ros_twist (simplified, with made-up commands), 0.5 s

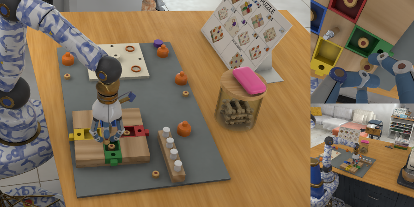R 311 -248 94, 0 0 -100, -17 -99 0, 24, tips 0 20 122, 18 9 148, -17 9 148. Base. Camera 17 -1304 1152, 30 71 -64, 94 -32 9

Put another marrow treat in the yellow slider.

twist: {linear: {x: -0.033, y: 0.135, z: -0.035}, angular: {x: -0.01, y: 0.00, z: -1.04}}
gripper: {position: 0.020}
thumb: {thumb_x: 0.000, thumb_y: 0.000, thumb_z: 0.000}
index: {index_x: 0.000, index_y: 0.000, index_z: 0.000}
middle: {middle_x: 0.000, middle_y: 0.000, middle_z: 0.000}
cmd_vel: {linear: {x: 0.000, y: 0.000}, angular: {z: 0.000}}
